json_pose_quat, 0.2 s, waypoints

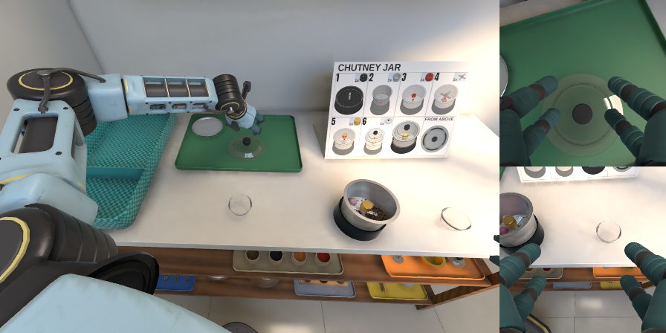R 478 -275 186, 66 39 -64, 50 -86 0, 78, tips 18 -47 131, 19 47 131, -19 47 131, -19 -47 131. L 605 358 99, 57 11 -81, 18 -98 0, 46, tips 19 31 131, 19 -31 131, -19 -31 131, -19 31 131. Base. Head 32 48. Camera 119 42 544, 56 36 -74, 54 -84 0
{"right": {"position": [0.478, -0.275, 0.186], "rotation": [0.112, -0.874, -0.235, -0.411], "gripper": 0.078, "thumb": [0.018, -0.047, 0.131], "index": [0.019, 0.047, 0.131], "middle": [-0.019, 0.047, 0.131], "ring": [-0.019, -0.047, 0.131]}, "left": {"position": [0.605, 0.358, 0.099], "rotation": [0.029, -0.948, -0.088, -0.304], "gripper": 0.046, "thumb": [0.019, 0.031, 0.131], "index": [0.019, -0.031, 0.131], "middle": [-0.019, -0.031, 0.131], "ring": [-0.019, 0.031, 0.131]}, "base": [0.000, 0.000, 0.000], "head": [0.566, 0.838]}

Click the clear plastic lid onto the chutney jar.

{"right": {"position": [0.479, -0.281, 0.184], "rotation": [0.109, -0.875, -0.233, -0.411], "gripper": 0.079, "thumb": [0.018, -0.048, 0.131], "index": [0.019, 0.048, 0.131]}, "left": {"position": [0.605, 0.359, 0.099], "rotation": [0.027, -0.947, -0.091, -0.307], "index": [0.019, -0.032, 0.131]}, "head": [0.563, 0.836]}
